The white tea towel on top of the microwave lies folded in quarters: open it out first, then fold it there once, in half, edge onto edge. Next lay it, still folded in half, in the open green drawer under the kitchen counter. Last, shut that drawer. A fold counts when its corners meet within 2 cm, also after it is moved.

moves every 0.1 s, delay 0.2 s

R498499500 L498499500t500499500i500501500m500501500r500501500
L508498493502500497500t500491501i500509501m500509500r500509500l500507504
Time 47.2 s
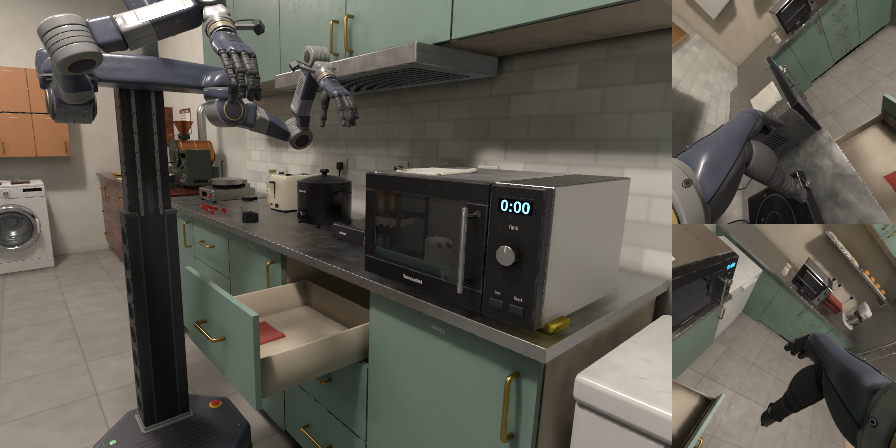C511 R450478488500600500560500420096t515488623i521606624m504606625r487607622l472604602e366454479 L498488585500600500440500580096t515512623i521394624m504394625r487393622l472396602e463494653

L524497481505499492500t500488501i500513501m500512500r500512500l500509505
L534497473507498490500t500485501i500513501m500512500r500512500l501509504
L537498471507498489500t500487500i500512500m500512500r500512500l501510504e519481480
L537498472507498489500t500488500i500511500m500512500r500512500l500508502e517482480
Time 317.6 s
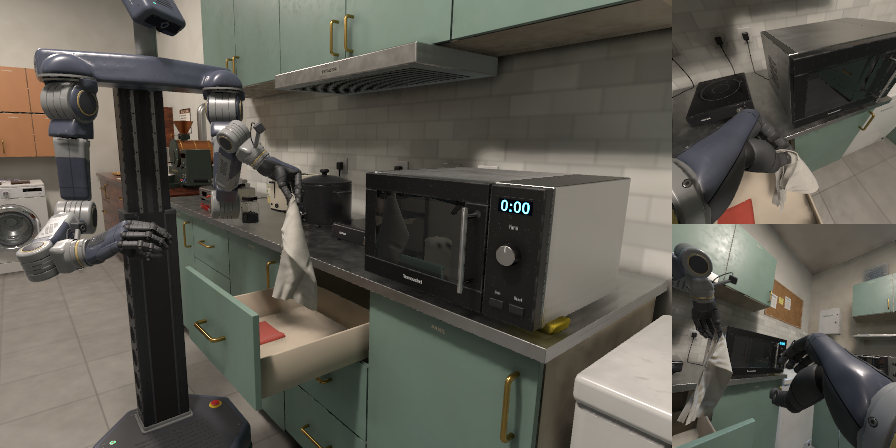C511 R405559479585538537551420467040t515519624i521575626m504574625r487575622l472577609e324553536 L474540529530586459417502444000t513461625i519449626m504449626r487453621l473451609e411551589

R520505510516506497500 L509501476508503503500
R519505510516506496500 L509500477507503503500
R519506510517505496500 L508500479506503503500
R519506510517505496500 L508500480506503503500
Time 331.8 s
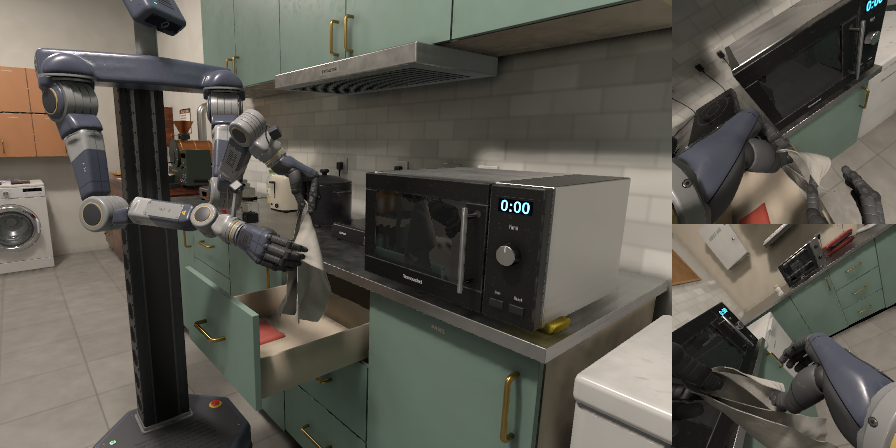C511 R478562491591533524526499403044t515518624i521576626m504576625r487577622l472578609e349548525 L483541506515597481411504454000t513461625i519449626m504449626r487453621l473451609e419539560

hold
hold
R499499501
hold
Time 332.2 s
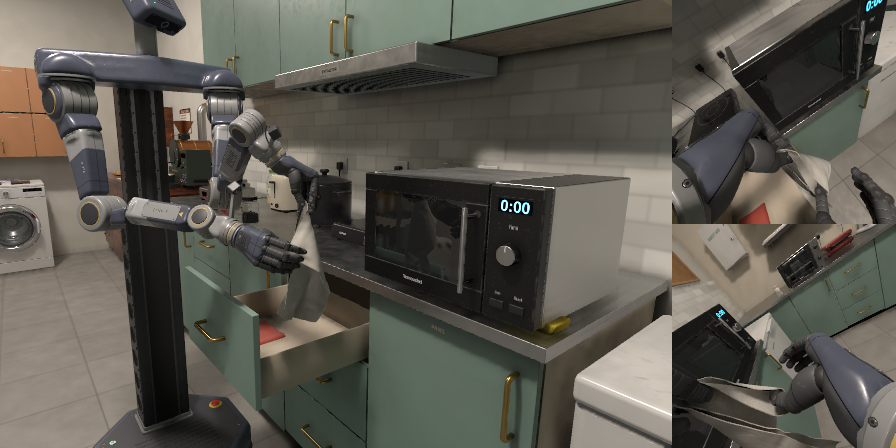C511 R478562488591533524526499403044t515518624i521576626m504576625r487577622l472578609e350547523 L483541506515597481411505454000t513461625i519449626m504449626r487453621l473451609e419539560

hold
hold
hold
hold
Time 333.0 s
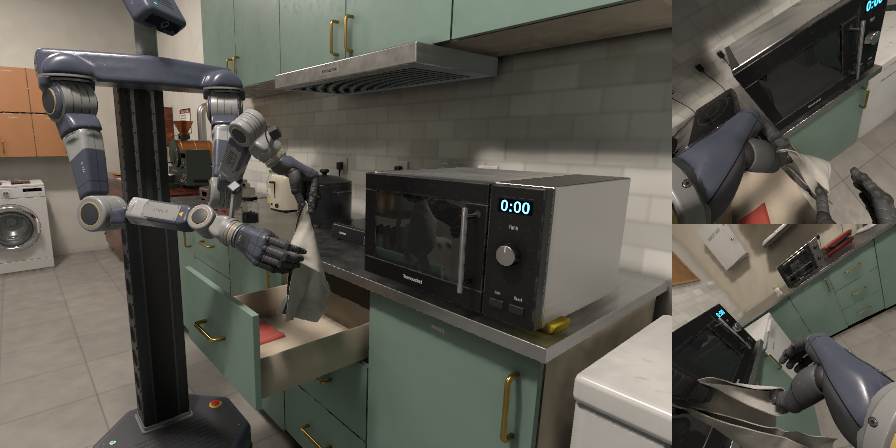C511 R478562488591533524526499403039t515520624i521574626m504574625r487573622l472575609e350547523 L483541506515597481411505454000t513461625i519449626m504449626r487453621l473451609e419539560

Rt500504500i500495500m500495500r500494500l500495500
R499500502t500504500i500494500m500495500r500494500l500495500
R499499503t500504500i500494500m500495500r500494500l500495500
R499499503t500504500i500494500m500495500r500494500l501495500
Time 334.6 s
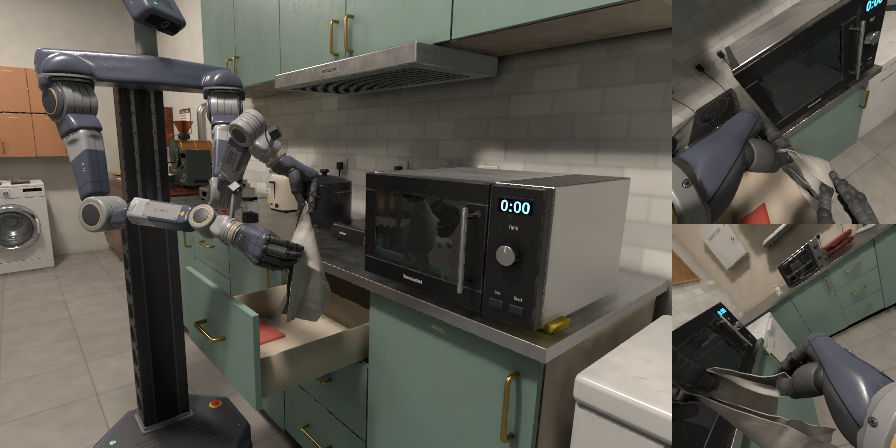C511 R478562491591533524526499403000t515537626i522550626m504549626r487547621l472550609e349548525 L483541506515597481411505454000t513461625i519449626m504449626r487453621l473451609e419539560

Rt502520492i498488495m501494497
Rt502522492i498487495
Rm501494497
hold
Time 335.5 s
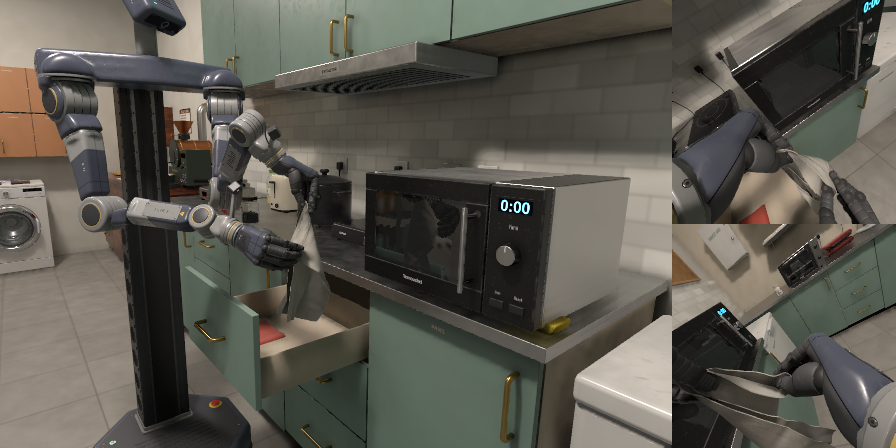C511 R478563491591533524526499403000t514539625i522550626m504548626r487547621l472549609e349548525 L483542507515597480410506458000t513461625i519449626m504449626r487453621l473451609e419540561

R500502507 L500502507498514494500
R500502507 L500503508498514495500
R500502508 L500503509499514495500
R499502509 L500503510499514495500
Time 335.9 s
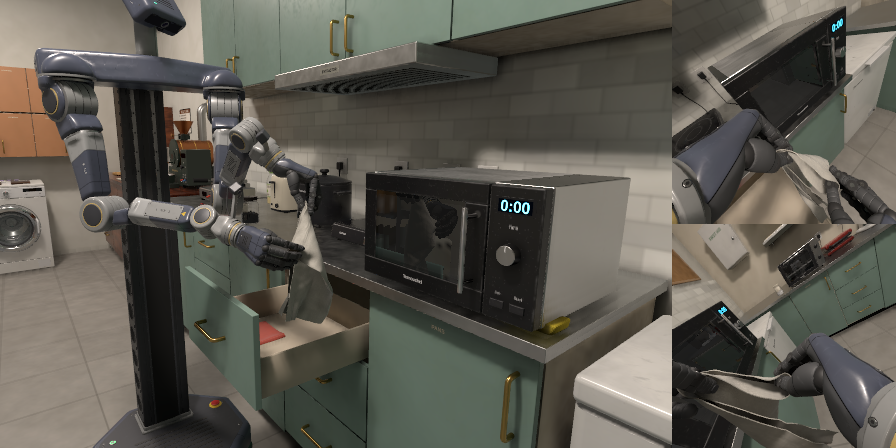C511 R478563493591533524526499403000t514539625i522550626m504548626r487547621l472549609e349548527 L483542508519595475403513478000t513461625i519449626m504449626r487453621l473451609e417545571

R498501509500499500500 L500503511499514495500
R498500509499499501500 L500504512499513495500
R497499508497497505500 L500504512499513495500
R496498508495495508500 L501504513498514495500
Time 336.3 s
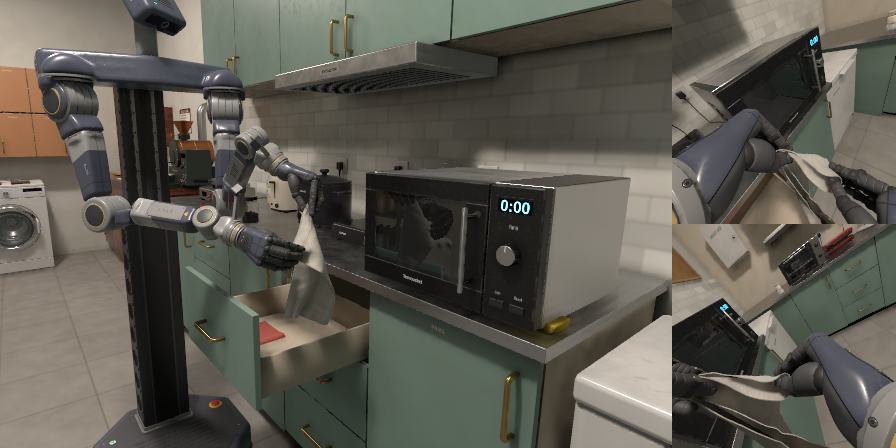C511 R478564496591533525527499404000t514539625i522550626m504548626r487547621l472549609e349549529 L484544512520593469402520499000t513461625i519449626m504449626r487453621l473451609e416550582

R495497508495495509500 L501505513498514495500
R494497510495494509500 L501505513499514494500
R494496510495494509500 L501504514499514494500
R494494510495494509500 L500504514499514495500
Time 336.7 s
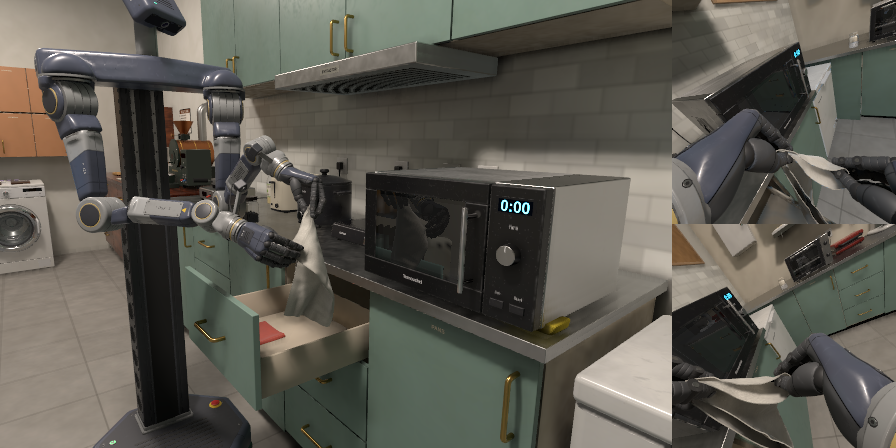C511 R476564500586544528532497405000t514540625i522550626m504548626r487547621l472549609e347548525 L485546517519591463406528519000t513461625i519449626m504449626r487453621l473451609e412552595

R494493511495494509500 L500505514499514495500
R493493511495494509500 L501505514499514495500
R493493512495494509500 L501505514499514495500
R494493511495494509500 L501505514499514495500
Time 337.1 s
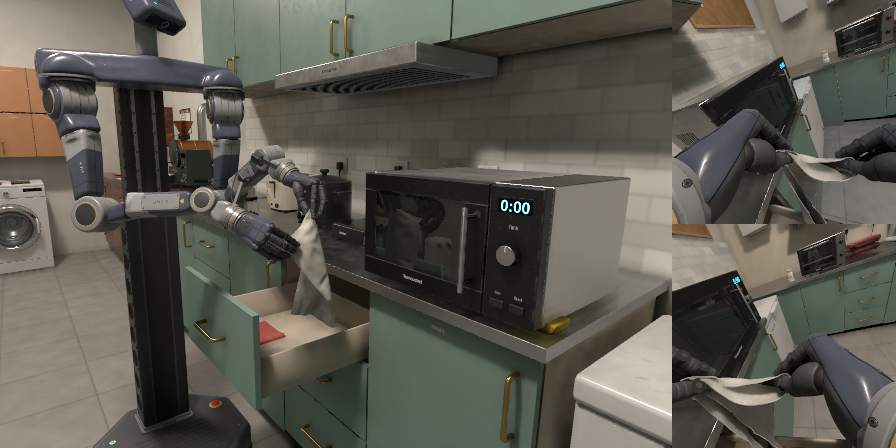C511 R473563505574559531542494410000t514540625i522550626m504549626r487547621l472549609e346548521 L485548524518589457416537540000t513461625i519449626m504449626r487453621l473451609e406552607

R495492511495494508500 L501505513499514495500
R495490512495495508500 L500504512498514495500
R496491512495495509500 L500504512499511496500
R497491512495494509500 L500503512499508497500
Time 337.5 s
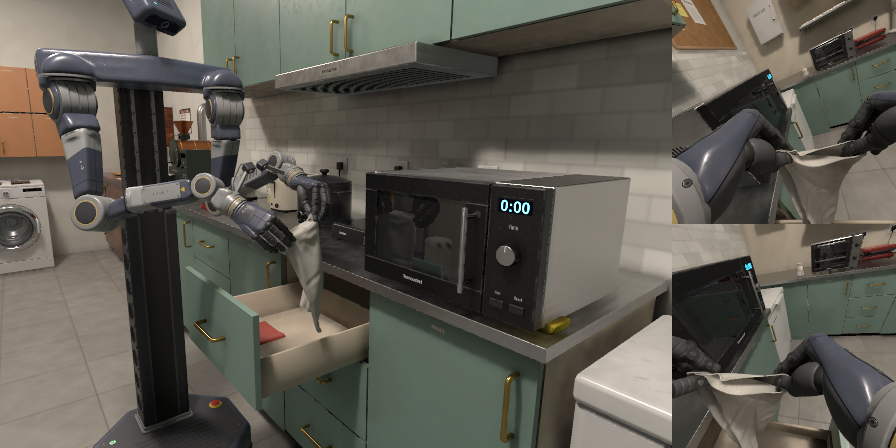C511 R471560509564569532550494414000t514540625i522550626m504549626r487547621l472549609e348547520 L486550529516587453428543554000t512461625i519450626m504449626r487453621l473451609e404552609

R497491511495494509500 L500503510
R497492511495494509500 L500503509500502499500
R497493510495494509500 L500502508
R498493509495495509500 L500502508
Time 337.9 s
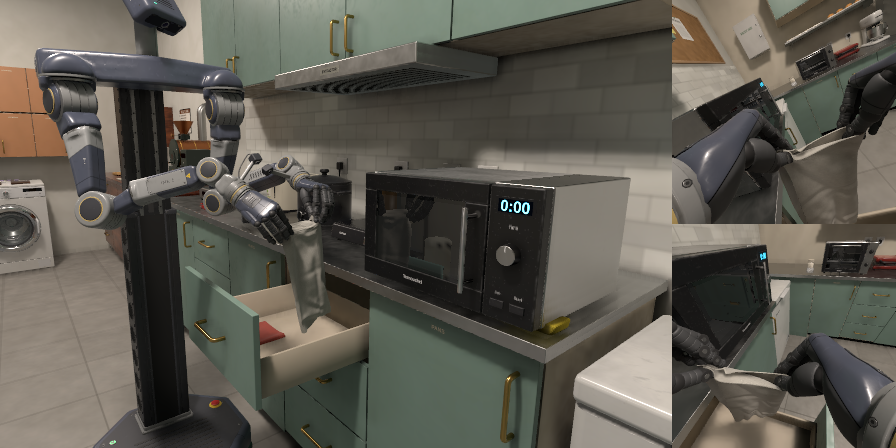C511 R469557515551580531558495419000t514540625i522550626m504549626r487547621l472549609e352544517 L487552534514585449437547562000t512461625i519450626m504449626r487453621l473451609e402551610

R499493507495495509500 L500502507
R499494506495494509500 L500501506
R499496504494494509500 L500501504
R499497502495495508500
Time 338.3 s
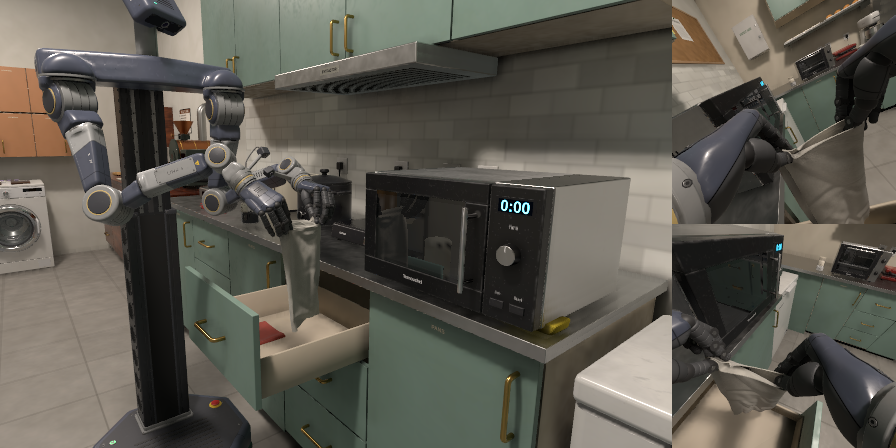C511 R468554519535589528566498425000t514540625i522550626m504549626r487547621l472549609e361539513 L487554537514585449438547563000t513461625i519450626m504449626r487453621l473451609e401551611

R499498501497497505500 L499499502
hold
L499499501
hold
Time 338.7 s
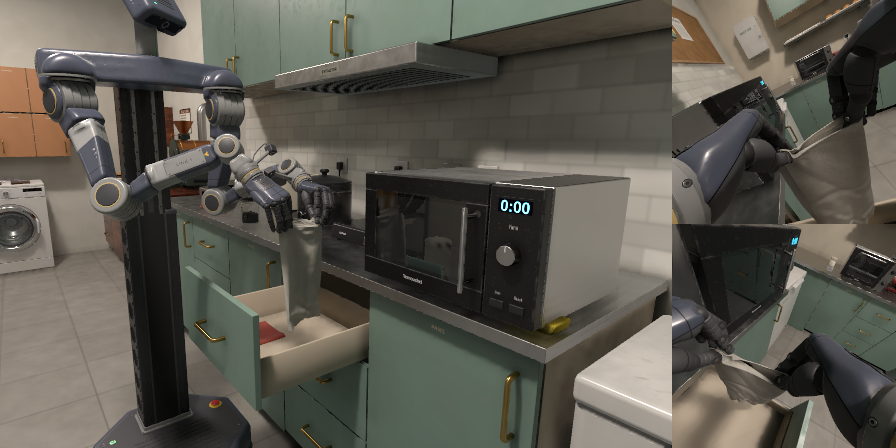C511 R468554520525594524571500429000t514540625i522550626m504549626r487547621l472549609e365537512 L487554538513585449438547563000t512461625i519450626m504449626r487453621l473451609e400551611

hold
hold
hold
hold
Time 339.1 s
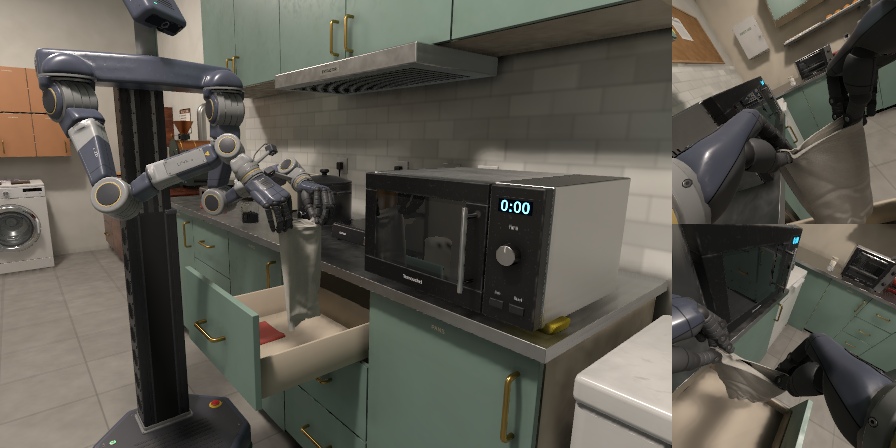C511 R468554520524594524571500430000t514540625i522550626m504549626r487547621l472549609e365537512 L487554538513585449438547563000t512461625i519450626m504449626r487453621l473451609e400551611

hold
hold
hold
hold
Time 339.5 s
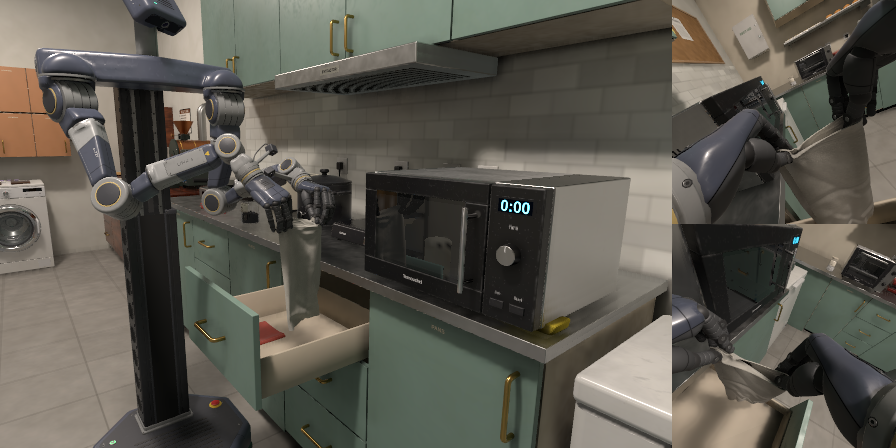C511 R468554520524594524571500430000t514540625i522550626m504549626r487547621l472549609e365537512 L487554538513585449438547563000t512461625i519450626m504449626r487453621l473451609e400551611

hold
hold
R498504499e499503496 L499504501e501505499
R498511499e499510496 L499511501e501512499
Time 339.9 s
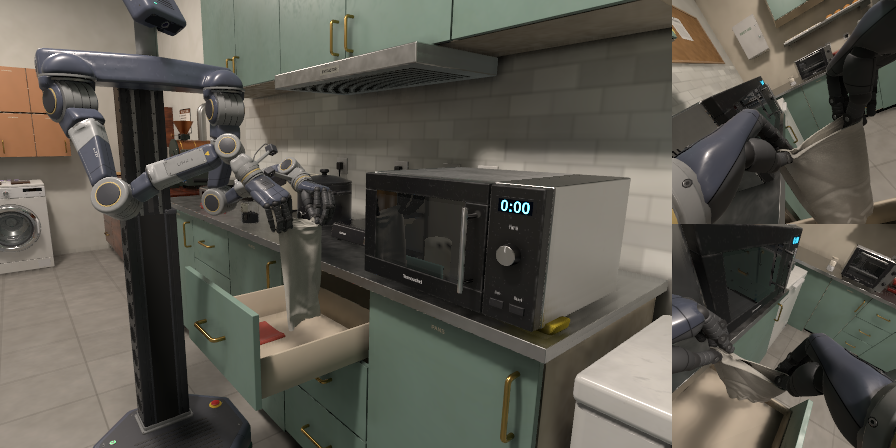C511 R468554520524594524571500430000t514540625i522550626m504549626r487547621l472549609e365537512 L487554538513585449438547563000t512461625i519450626m504449626r487453621l473451609e400551611

R498518499e499518499 L500518500e501518500
R498523499e498522501 L500523500e500520501
R498525499e498522501 L499525501e499520501
R498521499e499521500 L499521501e500520500
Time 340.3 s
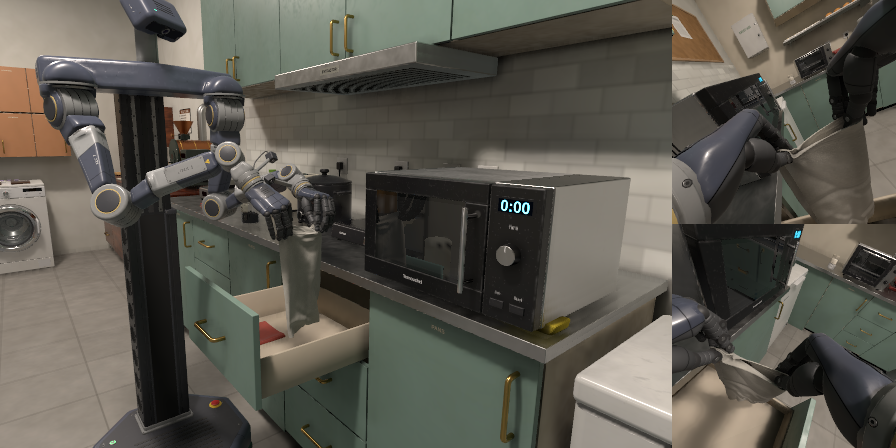C511 R468560520524594524571500430000t514540625i522551626m504549626r487547621l472549609e365541511 L487560538513585449438547563000t512461625i519450626m504449626r487453621l473451609e400555612

R498519499e499520499 L500519501e501520499
R498517499e500519499 L500517501e501520498
R498518499e500520500 L500518500e501520499
R499519499e500520500 L499519500e501520499
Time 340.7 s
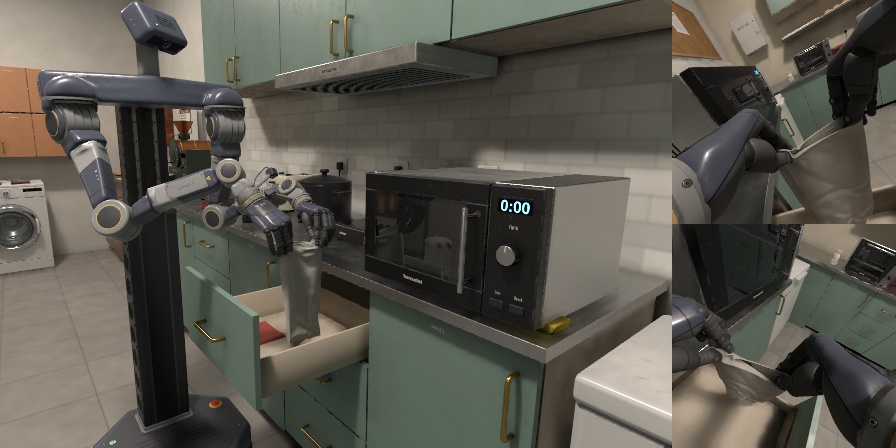C511 R468570520524594524571500430000t514540625i522551626m504549626r487547621l472549609e364550512 L487570538513585449438547563000t512461625i519450626m504449626r487453621l473451609e400564612

R499517499e500520499 L499517501e501521498
R498511499e502517498 L500511501e503520496
hold
hold
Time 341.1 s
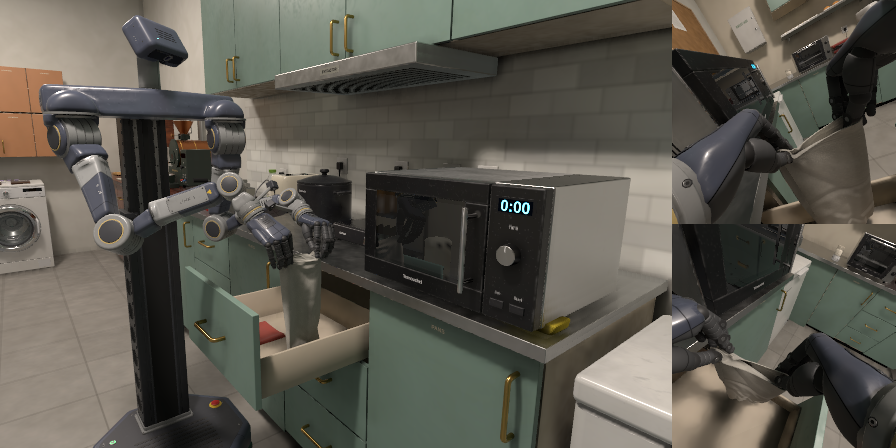C511 R468578520524594524571500430000t514540625i522551626m504549626r487547621l472549609e364559512 L487578538513585449438547563000t512461625i519450626m504449626r487453621l473451609e400573612

hold
hold
hold
hold
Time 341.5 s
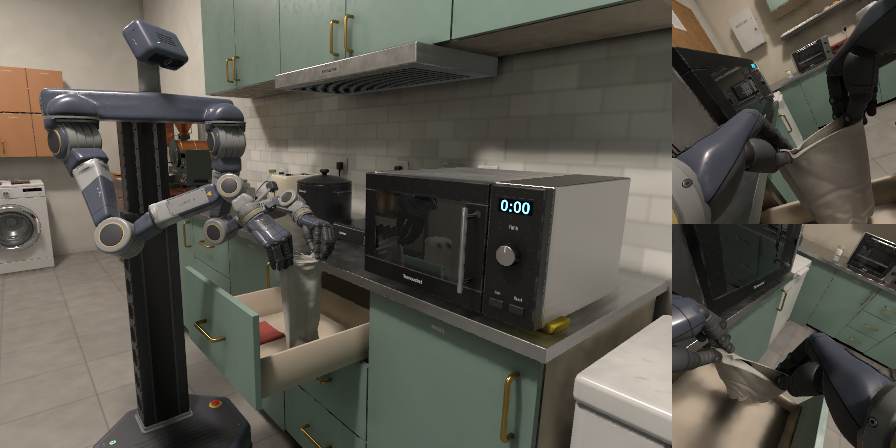C511 R468578520524594524571500430000t514540625i522551626m504549626r487547621l472549609e365561511 L487579538513585449438547563000t512461625i519450626m504449626r487453621l473451609e400576611

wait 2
R500508496501500501500 L501506496502497499500
R502515493501500502500 L501513491505495497500
R498516496501500503500 L497516494506494496500
R493516501501500503500 L492516501505494496500
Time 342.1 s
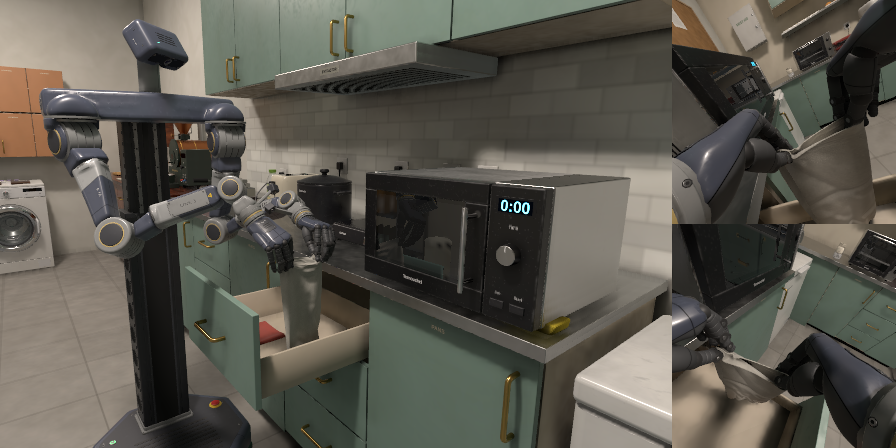C511 R469581519523594525571501430000t514540625i522551626m504549626r487547621l472549609e365561511 L488581537515586452436546562000t512461625i519450626m504449626r487453621l473451609e400576612

R487517508500501503500 L486515509504495496500
R483517514500501503500 L482516514505495496500
R482519518501500503500 L481519517505495496500
R482522519501500503500 L482521519505494496500
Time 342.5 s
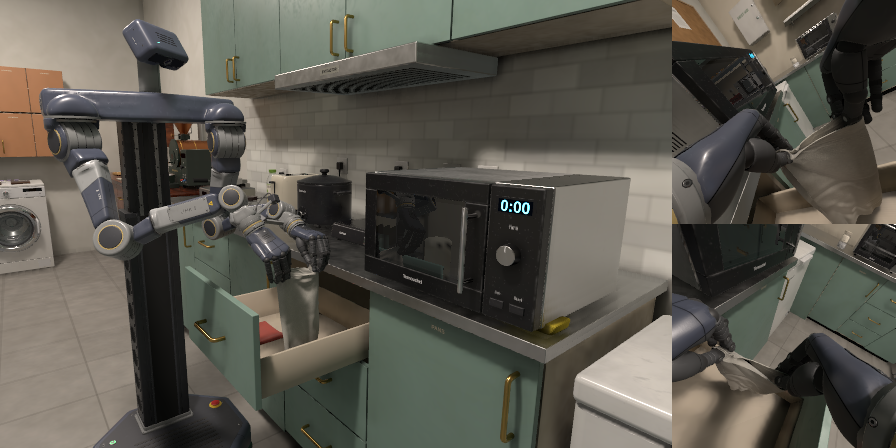C511 R465588521518595525571505429000t514540625i522551626m504549626r487547621l472549609e363563512 L484588538524589460434545560000t512461625i519450626m504449626r487453621l473451609e397574620

R481524519500500503500 L481523520505494496500
R480525520500500503500 L480525520505495497500
R481526521500500503500 L480526521504497499500
R481527522500500504500 L481526522503499500500
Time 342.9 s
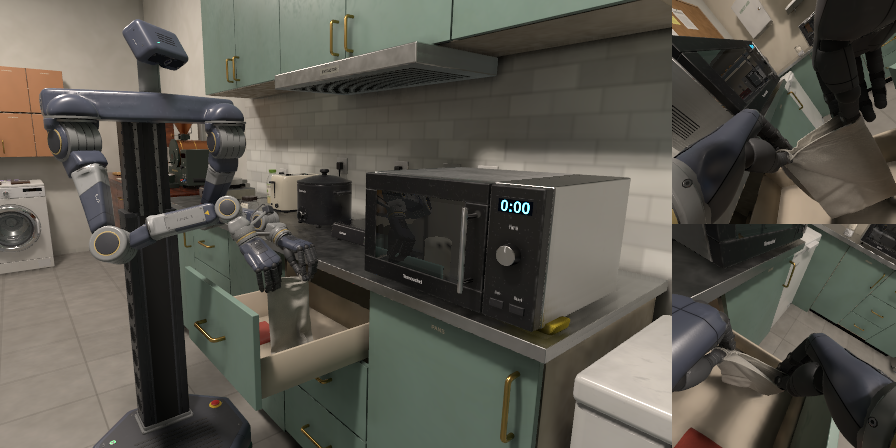C511 R458598530514596526570509430000t514540625i522551626m504549626r487547621l472549609e358567517 L476598547532590469432544558000t512461625i519450626m504448626r487453621l473451609e386568630

R482527522499500505500 L482527522503501501500
R482527522499500505500 L483528523503501502500
R482527522499500505500 L483527523502501503500
R482527522499500505500 L482526523502501503500
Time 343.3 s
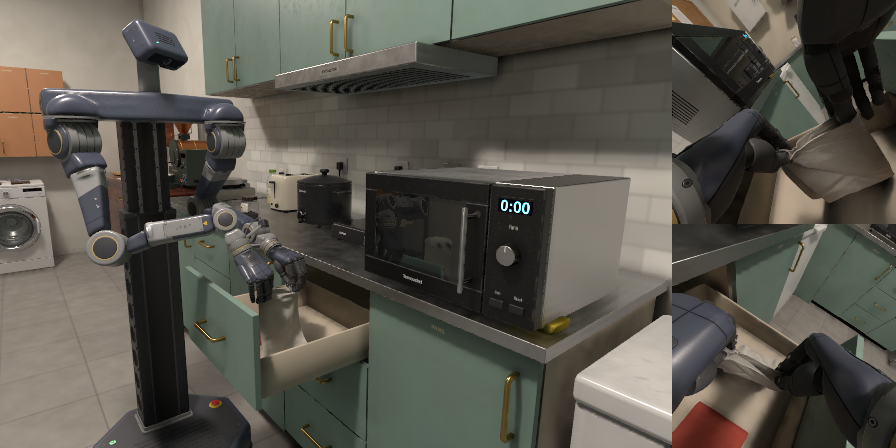C511 R450610539508596525570513430000t514540625i522551626m504549626r487547621l472549609e353571521 L468610556532591474431541560000t512461625i519450626m504448626r487453621l473451609e378561636

R481527522499499505500 L482526522502501502500
R482527522499499505500 L482527522503502502500
R482527522498500505500 L482527523503502503500
R482527522498500505500 L483527523502501503500
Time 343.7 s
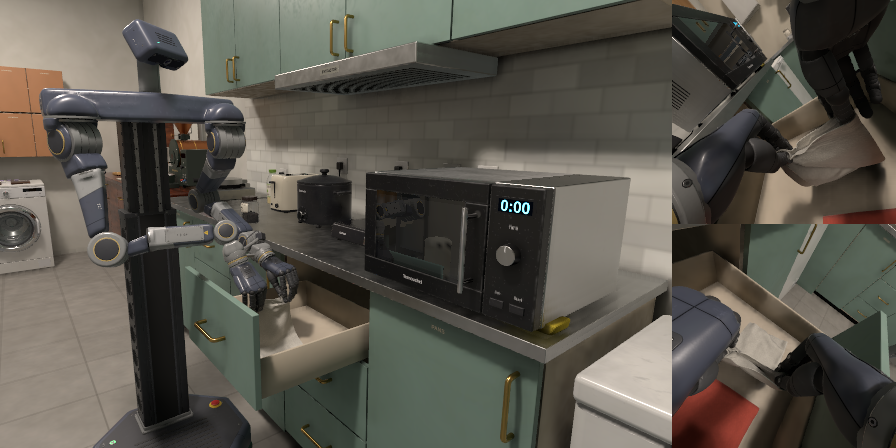C511 R441624550499597524569518430000t514540625i522551626m504549626r487547621l472549609e350573526 L459624567527593476431536563000t512461625i519450626m504448626r487453621l473451609e377553646

R483526522499500506500 L484526522502501502500
R484525521499500505500 L484525521503501502500
R485524520499500505500e508498503 L485524519503501502500
R487522517499499505500 L487521517502501502500
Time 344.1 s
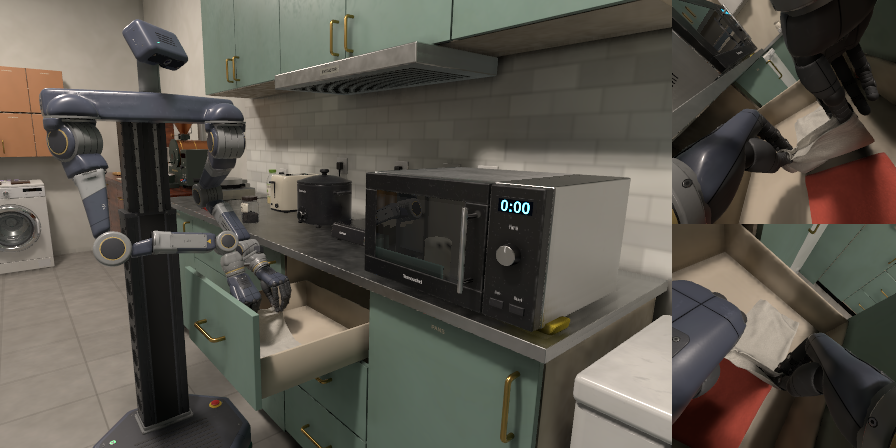C511 R434634559492597521568521429000t514540625i522551626m504549626r487547621l472549609e350573528 L453634576523595479431532565000t512461625i519450626m504448626r487453621l473451609e379550650

R492512510 L493512510501501502500
R496504504500500501500 L498504503
hold
hold
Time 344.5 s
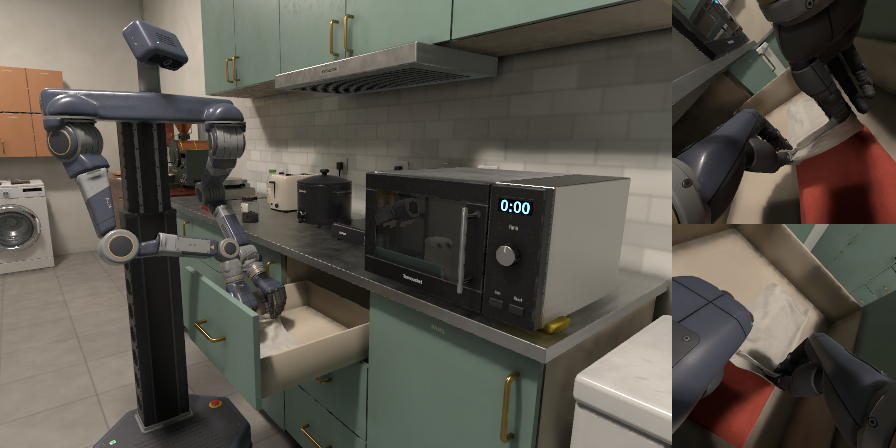C511 R430642565487597520567524430000t514540625i522551626m504549626r487547621l472549609e353572530 L448641582520596480431528567000t512461625i519450626m504448626r487453621l473451609e381549653

R496501504501500502500 L497502504501500501500
R493502510502500504500 L493505509503501502500
R492503513502500504500 L492506512503501502500
R492503512501500504500 L492506511503500502500
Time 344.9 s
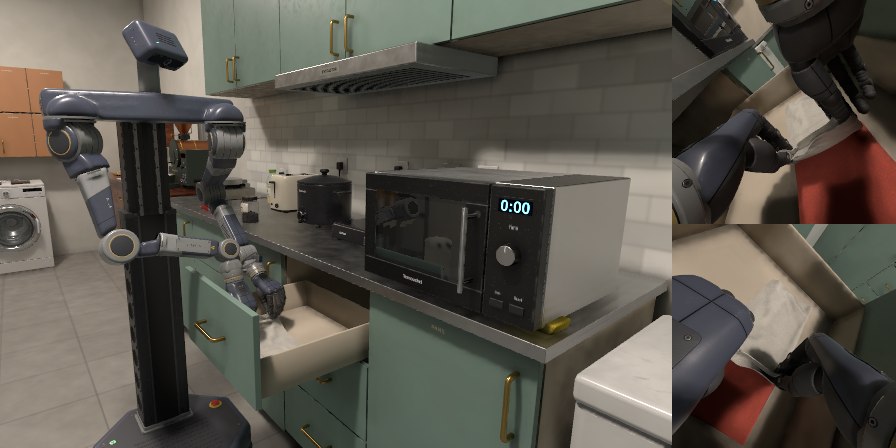C511 R428642566484597521566526430000t514540625i522551626m504549626r487547621l472549609e354572530 L447642583519596482431526567000t512461625i519450626m504448626r487453621l473451609e381549653

R492503510501500503500 L494505509502500502500
R494502507501500502500 L495504506502501501500
L497502503
hold
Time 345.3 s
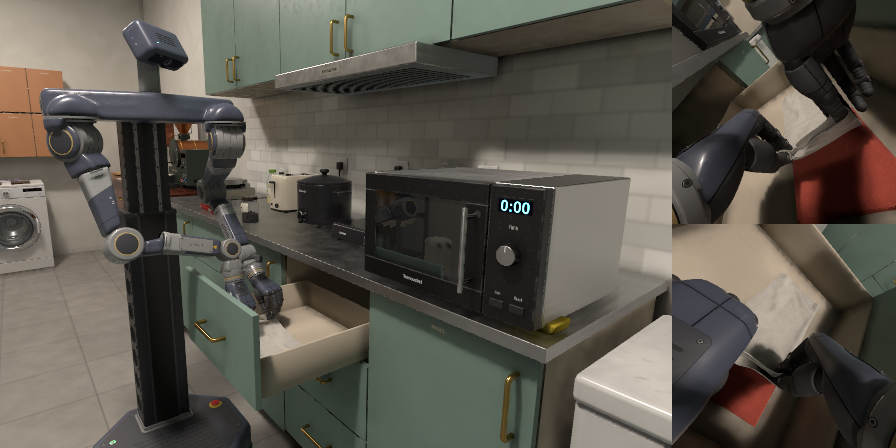C511 R425644571480595522565530430000t514540625i522551626m504549626r487547621l472549609e356571532 L444645587516598485431522569000t512461625i519450626m504448626r487453621l473451609e381547655

R499499500
hold
Rt502520492
R498500501t502514495i498493497m500499498r500503501l500503500
R497500502501499500500t501501498i499505501m500507499r500509501l499507500
R497500502t501493499i499508499m500513500r500510500l499512501
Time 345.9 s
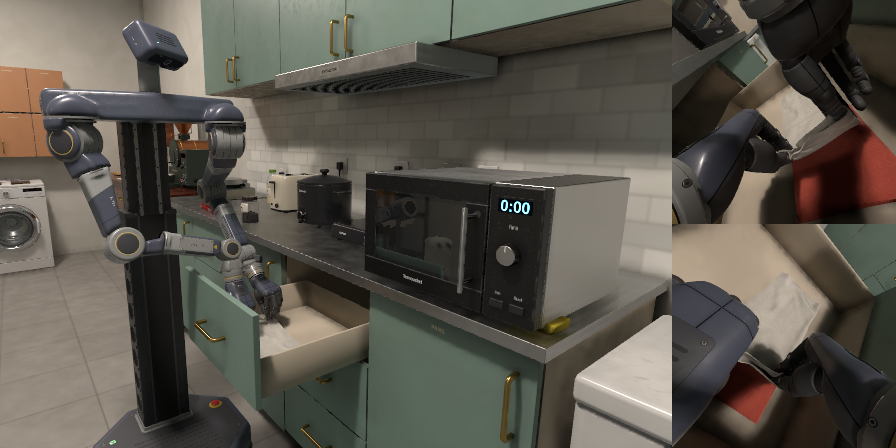C511 R425644572479595523565531430000t514540625i522551626m504549626r487547621l472549609e356571532 L443645588515598486431521569000t512461625i519450626m504448626r487453621l473451609e381547655

R498500502t501492499i500511500m500512500r501508499l500509500
R498499503t501492500i500513499m500507500r500508500l500506500
R499498503t500496500i500506500m500502500l501504499
R498496503t500499500i500501500
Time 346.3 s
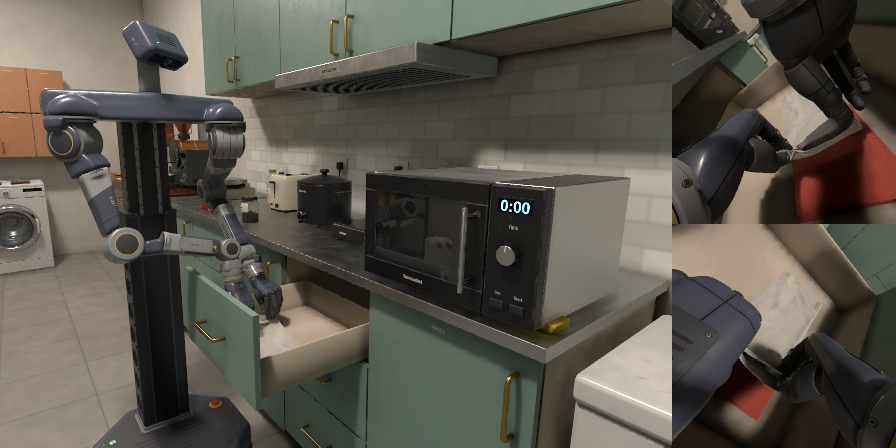C511 R424644573479595523565532431009t515535624i521557625m504560625r488557621l471560610e356572532 L444645588516598486431521569000t512461625i519449626m504449626r487453621l473451609e381547655

R497494503i500498500
R496492503
R496489503
R497485501
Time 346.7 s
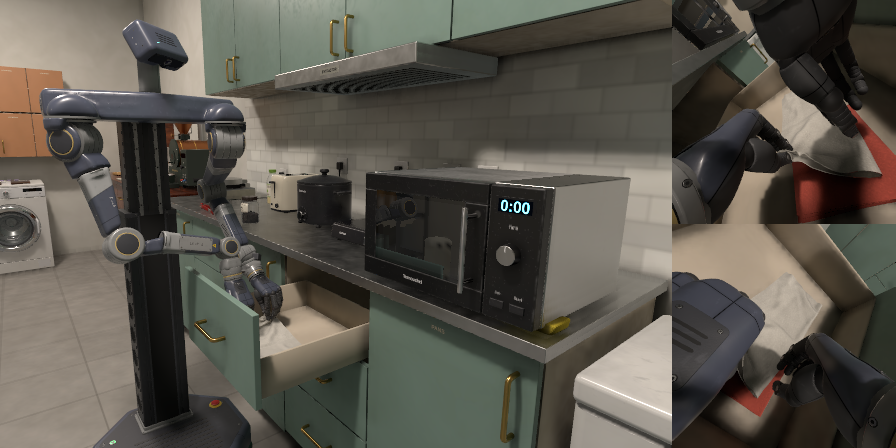C511 R424642574479595523565532431016t515531624i521563625m504562625r487563622l472564609e355572533 L444645588516598486431521569000t512461625i519449626m504449626r487453621l473451609e381547655

R498482498
R500477494
R501471489
R503465481
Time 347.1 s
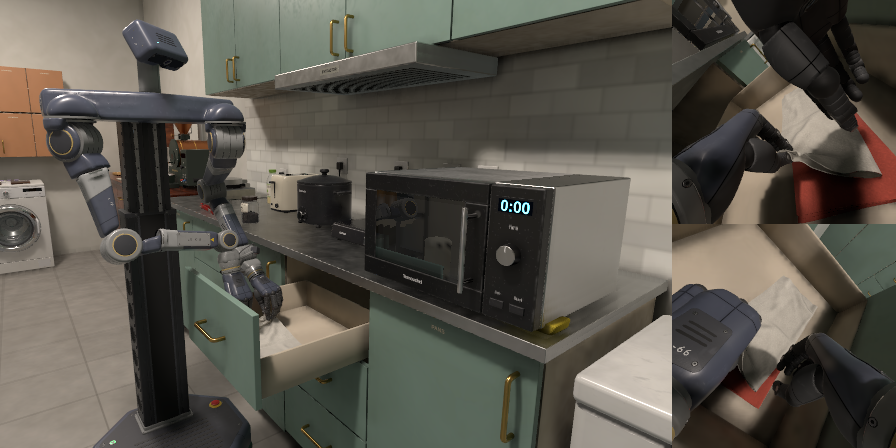C511 R423636575479595523565532431016t515531624i521562625m504562625r487563622l472564609e354572532 L444645588516598486431521569000t512461625i519449626m504449626r487453621l473451609e381547655

R506463473
R510466467
R512472466
R507484478
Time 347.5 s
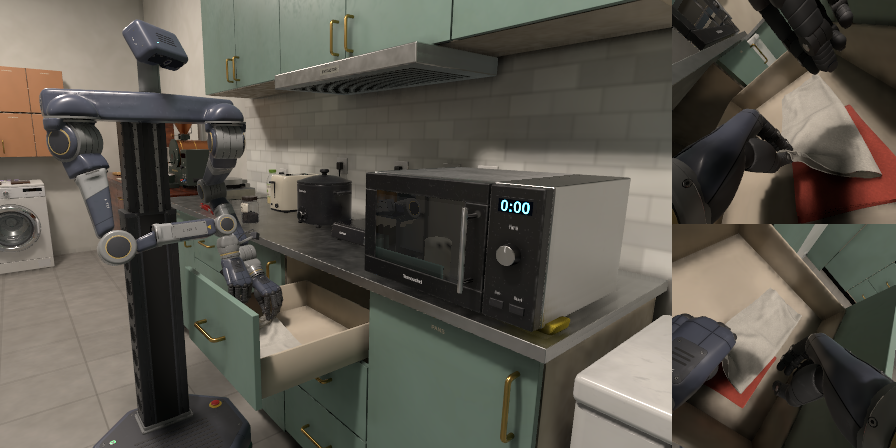C511 R424621566479595523565531431016t515531624i521562625m504562625r487563622l472564609e352572529 L444645588516598486431521569000t512461625i519449626m504449626r487453621l473451609e381547655

R502495493
R499500500
hold
hold
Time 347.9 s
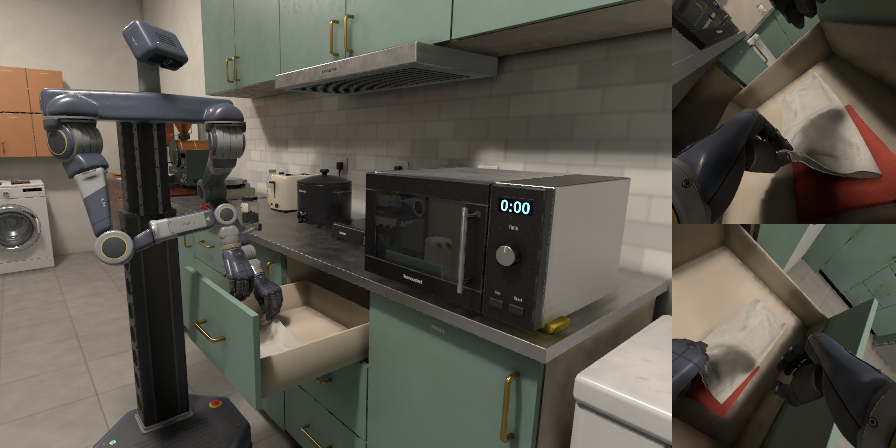C511 R428614557479595523565532431016t515531624i521562625m504562625r487563622l472564609e353572526 L444645588516598486431521569000t512461625i519449626m504449626r487453621l473451609e381547655

hold
hold
R499500499
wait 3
L499502502501500502500
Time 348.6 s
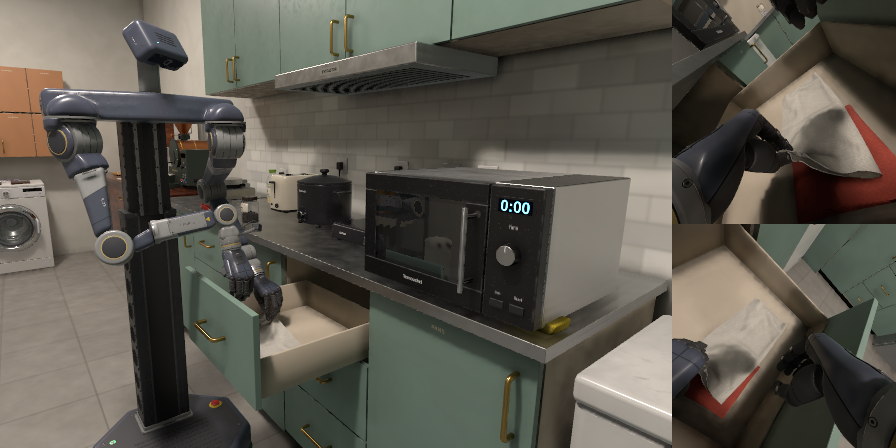C511 R428614557479595523565532431016t515531624i521562625m504562625r487563622l472564609e353572526 L444645588516598486431521569000t512461625i519449626m504449626r487453621l473451609e381547655

L498504505502500503500
L498505506503500503500
L497505506503500503500
L497505506503500503500
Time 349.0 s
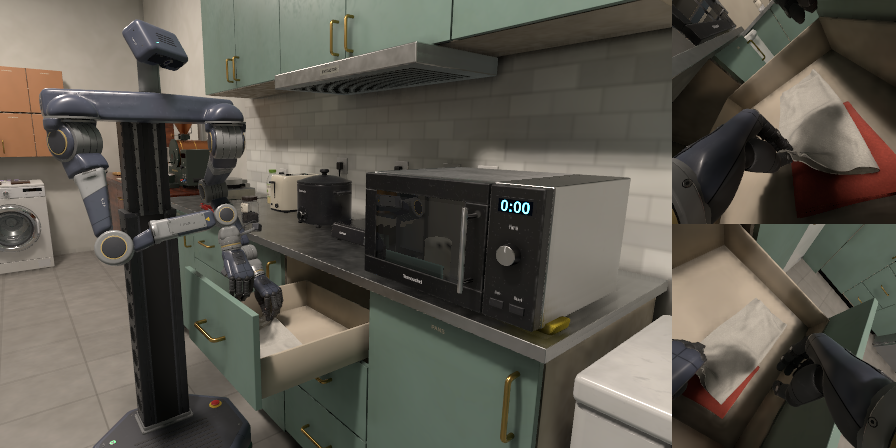C511 R428614557479595523565532431016t515531624i521562625m504562625r487563622l472564609e353572526 L443647589513598488430518570000t512461625i519449626m504449626r487453621l473451609e383547655

L498506506503500503500
L498506506503500503500
L498505505502500502500
hold
